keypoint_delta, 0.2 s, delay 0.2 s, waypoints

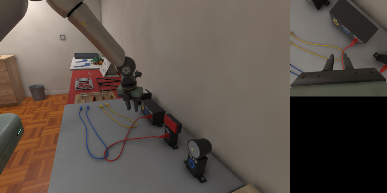R -47 328 653, 11 96 26, 93 0 -38, 30. Base. Camera 424, 2 37 93, 100 -4 0

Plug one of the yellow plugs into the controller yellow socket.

R450502578466499484474500526 B500500500
